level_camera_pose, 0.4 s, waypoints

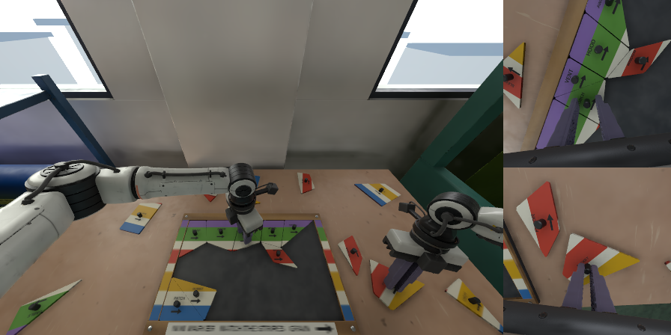R 384 536 126, -6 96 -25, 97 0 -25, 12. L -23 532 261, 0 100 0, 51 0 -86, 32. Base. Head 0 42. Camera 564, 0 67 74, 100 0 0
R596634281494596475597500475012 L494633315500600500551500414032 B500500500 E500500

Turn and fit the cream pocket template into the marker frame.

R588623282493597475596500471000 L488622316501600500546500411032
